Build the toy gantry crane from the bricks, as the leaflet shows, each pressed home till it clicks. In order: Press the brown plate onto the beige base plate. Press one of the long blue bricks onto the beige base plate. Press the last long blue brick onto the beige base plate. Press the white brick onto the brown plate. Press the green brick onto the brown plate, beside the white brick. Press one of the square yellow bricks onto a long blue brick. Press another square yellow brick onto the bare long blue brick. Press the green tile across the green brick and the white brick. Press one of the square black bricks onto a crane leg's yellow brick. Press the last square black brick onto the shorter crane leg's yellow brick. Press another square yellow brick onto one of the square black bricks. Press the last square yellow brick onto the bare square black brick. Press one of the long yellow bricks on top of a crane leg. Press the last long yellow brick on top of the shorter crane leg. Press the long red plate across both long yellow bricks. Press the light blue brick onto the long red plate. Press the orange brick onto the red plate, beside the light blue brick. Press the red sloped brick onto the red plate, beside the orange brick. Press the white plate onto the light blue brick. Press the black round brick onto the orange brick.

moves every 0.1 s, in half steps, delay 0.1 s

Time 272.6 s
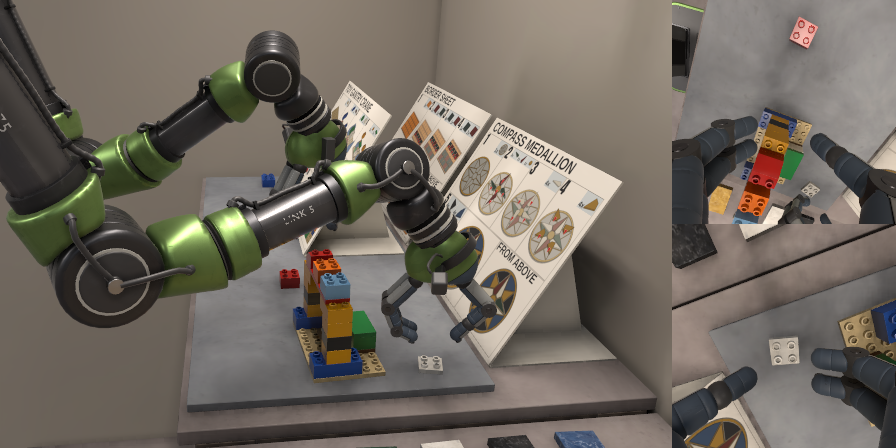C520 R534611443500600500400500508042t500470629i512529630m488529630e442569402 L492585482498600498585503552046t500532645i512469647m488469647e404571483

L463534644502430499500
L463536644503430501500
L465536644504430500500
L465536644504430500500
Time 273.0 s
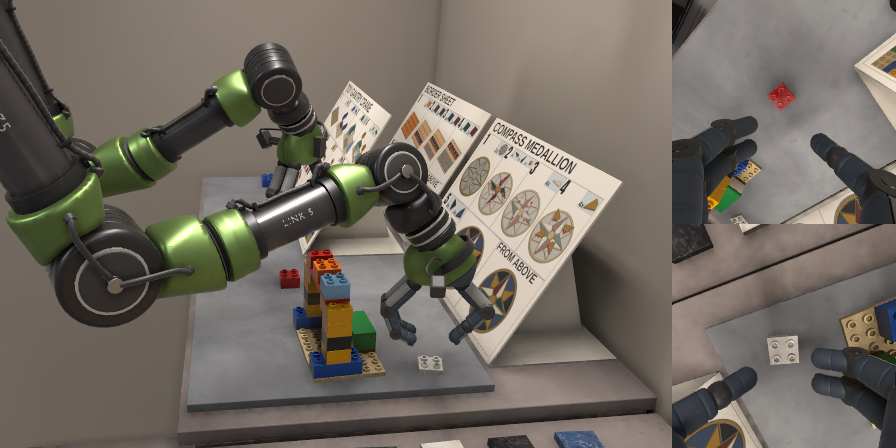C520 R534612444500600500400500508042t500470629i512529630m488529630e442569403 L486592508499600497556503583046t500532645i512469647m488469647e399573489

L464536645504430500500
L463536644504430500500
L463536641503432501500
L466536634503434501500
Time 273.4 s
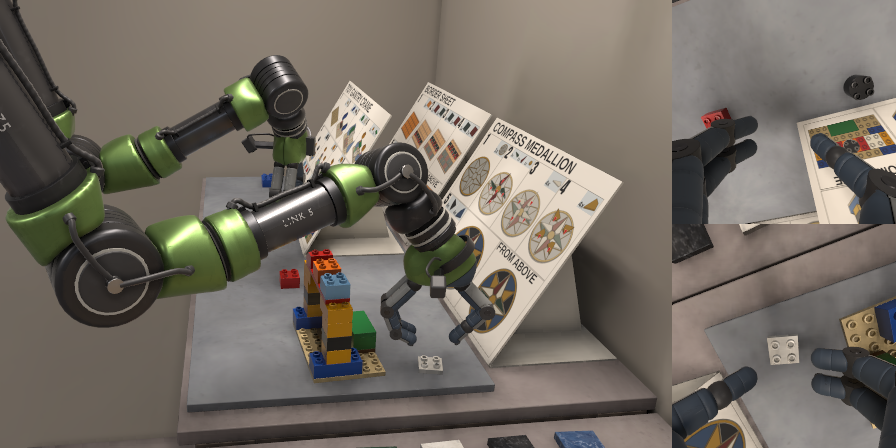C520 R534612444500600500400500508042t500470629i512529630m488529630e442569402 L480598533500600498517502599046t500532645i512469647m488469647e399573495

L472538617503442501500
L477542595503450501500
L484538562503464501500
L490532532503476501500
